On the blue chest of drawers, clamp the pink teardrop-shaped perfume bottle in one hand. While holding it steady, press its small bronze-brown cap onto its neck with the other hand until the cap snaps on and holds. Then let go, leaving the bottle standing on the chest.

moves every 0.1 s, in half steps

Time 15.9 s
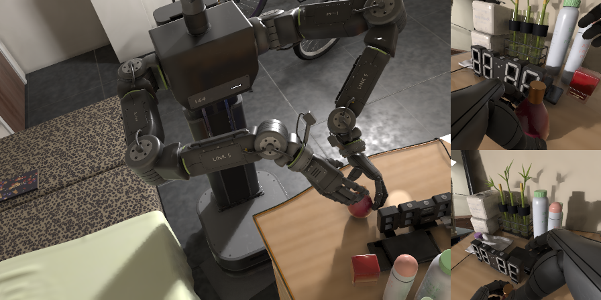C550 R535689375565571528539500408080t513493604i518587605m503585606r489586603l476581589e423675392 L544722381466568435411500546059t513495604i518425605m503422605r490425602l477429592e572657476

R465452490l501508496 L524440552t500511500i500490500m500490500r500490500l500491498
R467454490l500505497 L530424561t500514499i500487499m500490500r500489500l500488496
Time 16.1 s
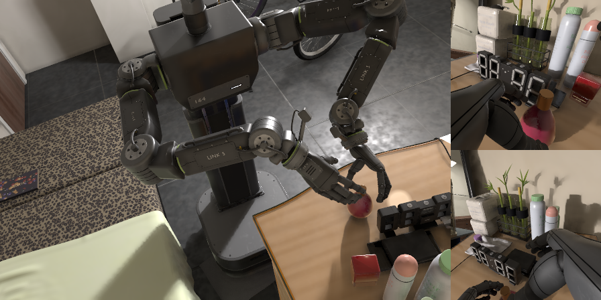C550 R533686374565571528539500408080t513491603i518588605m503589606r489589602l477584588e421674392 L546719384466568435411500546068t513499605i518421606m503417606r490421602l477425592e574656481

R472458491r500501500l499504498 L532414567t500512499l500488495
R476464493 L534406568i500495499r500494500l499491496
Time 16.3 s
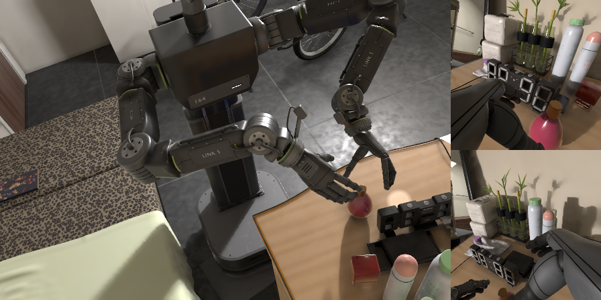C550 R530682373565571528539500408080t513490603i518588605m503589606r489590602l476587586e420672392 L549711390466568435411500546081t513509603i518412604m503411605r490414602l477416588e575654489

R482472496 L532404567r500496500
R486482497 L525414557t500501500r500497500
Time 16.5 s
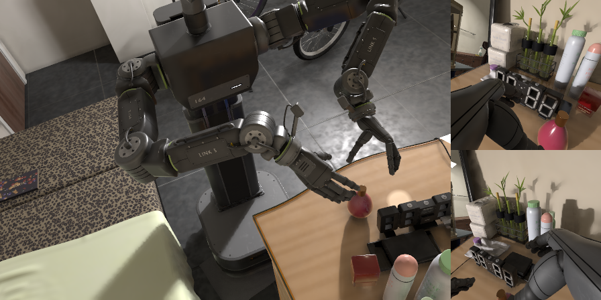C550 R529680373565571528539500408080t513490603i518588605m503589606r489590602l476588586e419671391 L552703395466568435411500546081t513511603i518411604m503411605r490411602l476413586e576653498

R492490500 L517430545
L510456530
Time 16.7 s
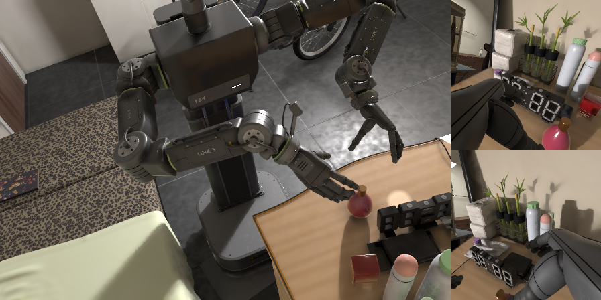C550 R529679373565571528539500408080t513490603i518588605m503589606r489590602l476588586e418671391 L553698399466568435411500546081t513511603i518411604m503411605r489410602l476412586e576654505

L504476516
hold
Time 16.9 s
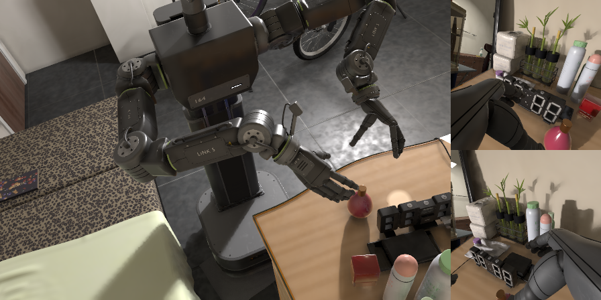C550 R529679373565571528539500408080t513490603i518588605m503589606r489590602l476588586e418671391 L554696400466568435411500546081t513511603i518411604m503411605r489410602l476412586e577654508

hold
hold
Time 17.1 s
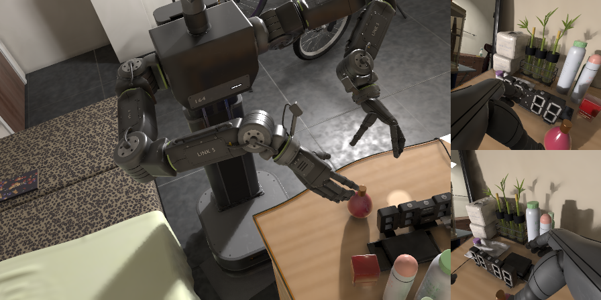C550 R529679373565571528539500408080t513490603i518588605m503589606r489590602l476588586e418671391 L554696400466568435411500546081t513511603i518411604m503411605r489410602l476412586e577654508

hold
hold
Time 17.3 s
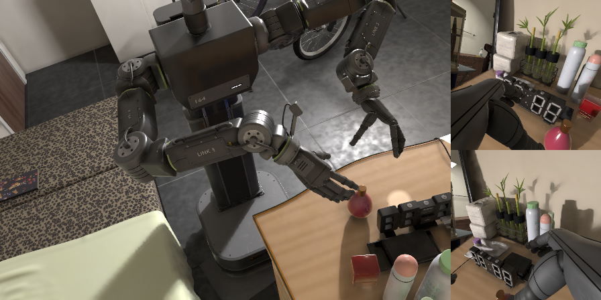C550 R529679373565571528539500408080t513490603i518588605m503589606r489590602l476588586e418671391 L554696400466568435411500546081t513511603i518411604m503411605r489410602l476412586e577654508

hold
hold
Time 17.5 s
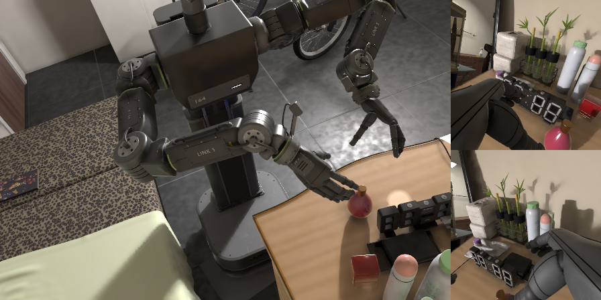C550 R529679373565571528539500408080t513490603i518588605m503589606r489590602l476588586e418671391 L554696400466568435411500546081t513511603i518411604m503411605r489410602l476412586e577654508

hold
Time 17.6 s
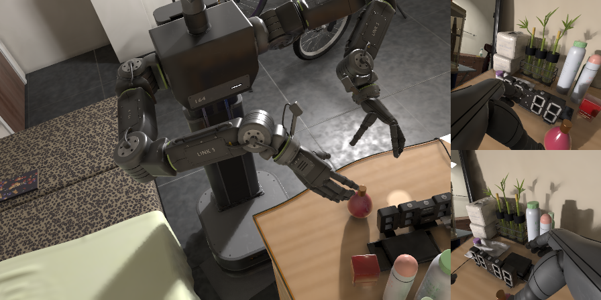C550 R529679373565571528539500408080t513490603i518588605m503589606r489590602l476588586e418671391 L554696400466568435411500546081t513511603i518411604m503411605r489410602l476412586e577654508

hold
hold
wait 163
done
